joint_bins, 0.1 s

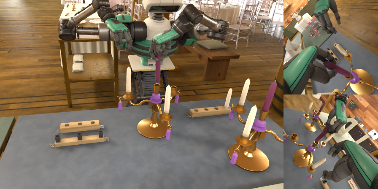R joints 116 96 -67 133 109 -73 11, 377 -252 389, 14 9 -99, 83 53 17, 50, tips 15 14 125, 24 79 126, 6 79 125, -10 40 66, -21 39 59. L joints 112 8 -76 62 123 -81 -43, 496 -117 378, -2 -5 -100, 22 97 -6, 9, tips 16 -34 123, 26 -60 126, 4 -55 125, -10 -43 56, -22 -42 50. Torso joints 210. Base. Camera 1386 -409 716, -85 21 -49, 22 97 4

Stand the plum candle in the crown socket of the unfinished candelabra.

128 128 128 128 128 128 128 133 128 128 128 128 128 128 128 128 128 128 128 128 128 128 128 126 134 130 137 127 134 128 0 128 128 128 128 128 128 128 128 128 128 128 128 128 128 128 128 128 128 128
